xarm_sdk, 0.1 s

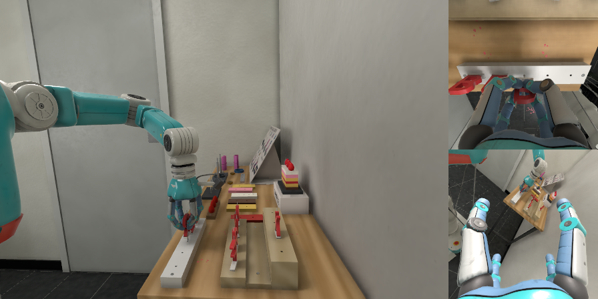R 447 -91 314, -22 88 -43, 98 19 -11, 126, tips 0 -73 123, 72 0 123, 0 72 123, -72 0 123. L 289 447 70, 0 0 -100, 82 -58 1, 7, tips 0 8 122, 10 0 120, 0 -13 121, -14 0 121. Camera 543 -60 340, -27 95 -14, 96 27 -5
right.set_servo_cartesian([447.2, -90.8, 313.5, -165.5, -63.8, 87.9])
right.set_gripper_position(850)
right.move_thumb(0.0, -72.5, 123.2)
right.move_index(72.4, 0.0, 123.3)
right.move_middle(0.0, 72.4, 123.3)
right.move_ring(-72.4, 0.0, 123.3)
left.set_servo_cartesian([289.1, 447.0, 69.8, 179.7, 0.0, 54.7])
left.set_gripper_position(50)
left.move_thumb(0.0, 7.9, 121.7)
left.move_index(10.2, 0.0, 119.5)
left.move_middle(0.0, -12.9, 121.3)
left.move_ring(-14.4, 0.0, 121.2)

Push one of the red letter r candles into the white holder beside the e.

right.set_servo_cartesian([447.1, -90.9, 313.6, -165.6, -63.8, 88.0])
left.set_servo_cartesian([289.2, 446.8, 64.9, 179.7, 0.0, 54.7])
left.set_gripper_position(0)
left.move_thumb(-1.0, -6.1, 112.0)
left.move_index(-2.8, 4.0, 111.2)
left.move_middle(-3.0, 3.1, 111.5)
left.move_ring(5.7, 4.0, 109.1)
